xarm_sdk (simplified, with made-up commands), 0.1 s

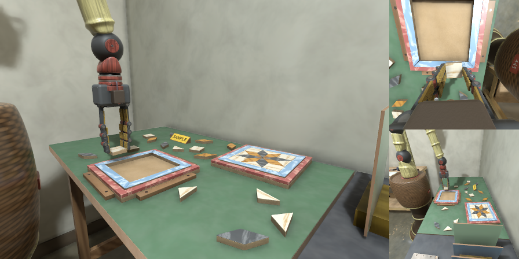R 398 29 890, 1 2 -100, -99 -13 -1, 44. Camera 206 -588 1059, 62 76 -20, 77 -63 0
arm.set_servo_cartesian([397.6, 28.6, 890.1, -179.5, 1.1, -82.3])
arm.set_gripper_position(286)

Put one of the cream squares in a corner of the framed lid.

arm.set_servo_cartesian([385.3, -5.6, 879.0, -179.8, 0.0, -84.5])
arm.set_gripper_position(263)
